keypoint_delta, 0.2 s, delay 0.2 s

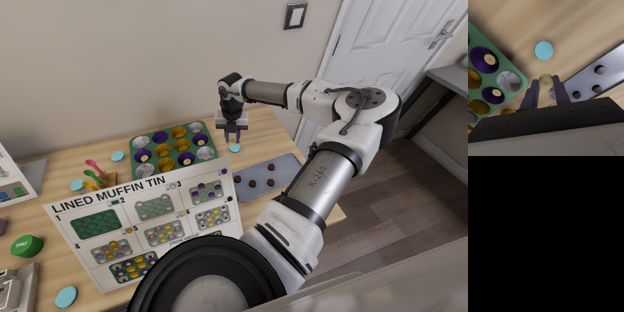R -5 557 515, 1 100 -1, 100 -1 -7, 28. Base. Head -16 52. Camera 668, 0 79 62, 100 0 0

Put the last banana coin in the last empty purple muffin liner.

R401500526503500499495501503 B500500500
